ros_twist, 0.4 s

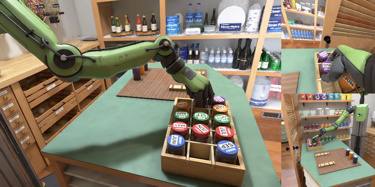R 570 -546 980, 34 2 -94, 10 -100 1, 34, tips 16 13 124, 15 80 125, 7 44 67, -10 42 59. Base. Camera 115 -877 1293, 48 75 -46, 82 -57 -8

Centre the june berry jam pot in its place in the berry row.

twist: {linear: {x: -0.078, y: -0.035, z: 0.097}, angular: {x: 0.00, y: 0.24, z: -0.36}}
gripper: {position: 0.034}
thumb: {thumb_x: 0.000, thumb_y: 0.000, thumb_z: 0.000}
index: {index_x: 0.000, index_y: 0.000, index_z: 0.000}
middle: {middle_x: 0.000, middle_y: -0.001, middle_z: 0.010}
ring: {ring_x: 0.000, ring_y: -0.007, ring_z: 0.012}
cmd_vel: {linear: {x: 0.000, y: 0.000}, angular: {z: 0.000}}
